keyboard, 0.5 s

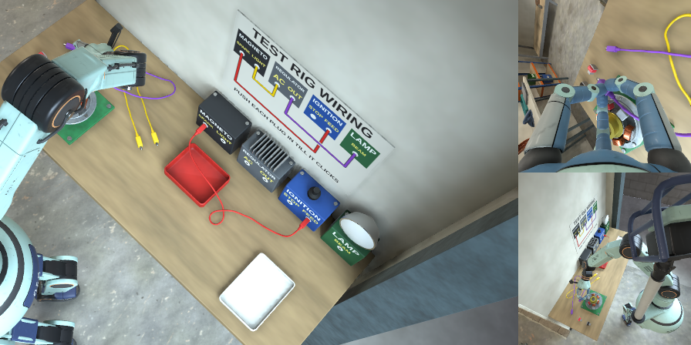R -229 1373 798, -53 71 47, 50 71 -49, 3, tips 0 -5 139, 10 2 142, -12 3 143. Base. Camera 1476, 15 92 35, 99 -16 0

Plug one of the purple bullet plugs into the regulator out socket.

> d79 r21 s72 i1 e21 j4 z13 thumb 0 -1 1 index 0 0 -1 middle 1 0 -1
